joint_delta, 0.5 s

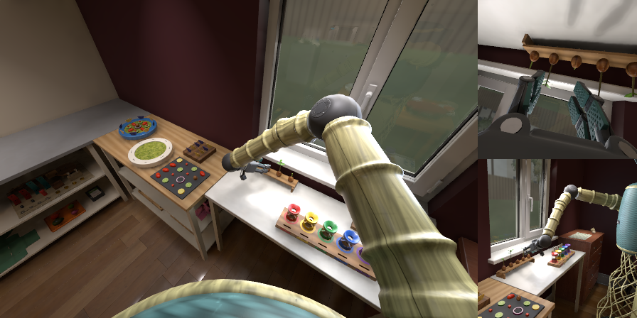R joints 103 -9 39 80 -112 -81 -40, 861 61 978, 62 -58 -53, 68 74 -1, 55. Torso joints 811. Base. Camera 132 19 1667, 73 17 -67, 23 -97 0

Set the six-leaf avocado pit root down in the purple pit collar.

R406442429394293557499500 T503 B500500500
